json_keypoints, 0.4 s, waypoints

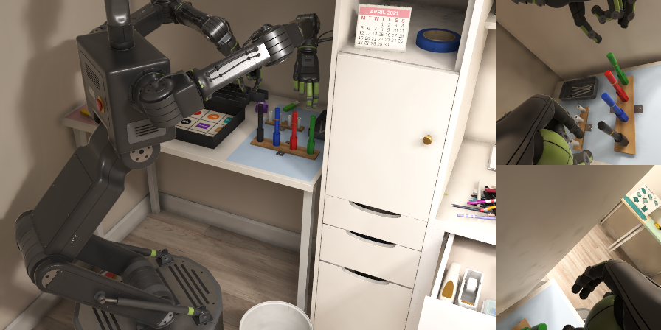R 536 -146 213, 0 0 -100, -53 -85 0, 42, tips 13 19 124, 24 76 125, 7 75 125, -10 40 62, -22 39 57. L 438 53 193, -1 -1 -100, -94 34 0, 8, tips 15 -30 125, 15 -64 126, 6 -43 74, -10 -40 66, -22 -40 59. Base. Camera -401 -1419 1006, 41 73 -55, 87 -49 0
{"right": {"points": [536.2, -145.8, 332.6, 553.0, -120.1, 212.5, 520.0, -172.6, 212.7], "thumb": [13.2, 18.6, 124.3], "index": [23.6, 75.6, 125.0], "middle": [6.7, 75.4, 125.0], "ring": [-9.7, 40.1, 62.5], "little": [-21.8, 38.7, 57.1]}, "left": {"points": [438.5, 53.7, 312.6, 424.7, 57.4, 192.6, 451.1, 47.8, 192.5], "thumb": [15.2, -30.4, 124.6], "index": [15.0, -63.6, 125.9], "middle": [6.1, -43.4, 74.1], "ring": [-10.0, -40.5, 66.2], "little": [-21.6, -39.6, 59.3]}, "base": [0.0, 0.0, 0.000]}

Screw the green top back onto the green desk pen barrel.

{"right": {"points": [519.6, -159.6, 348.6, 536.2, -133.6, 228.6, 503.1, -186.0, 228.7], "thumb": [14.5, 18.5, 124.5], "index": [23.5, 75.3, 125.3], "middle": [6.5, 75.1, 125.4], "ring": [-9.7, 40.0, 65.7], "little": [-21.5, 38.6, 58.6]}, "left": {"points": [438.3, 52.6, 313.1, 424.4, 56.5, 193.1, 451.4, 47.0, 193.1], "thumb": [15.3, -30.5, 124.8], "index": [14.7, -63.5, 125.9], "middle": [6.1, -43.3, 74.1], "ring": [-10.0, -40.6, 66.3], "little": [-21.4, -39.5, 59.3]}, "base": [-0.5, -0.3, 0.000]}
